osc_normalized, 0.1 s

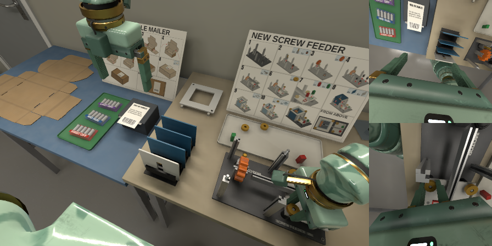R 351 -168 911, 0 0 -100, 94 34 0, 27. L 394 292 1134, 0 0 -100, 0 -100 0, 110. Base. Camera 134 30 1382, 59 26 -76, 39 -92 0

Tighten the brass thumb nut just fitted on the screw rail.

[0.000, 0.000, 0.000, 0.000, 0.002, -0.305, 0.69, 0.000, 0.000, 0.000, 0.000, 0.000, 0.000, -1.00, 0.000, 0.000, 0.000]
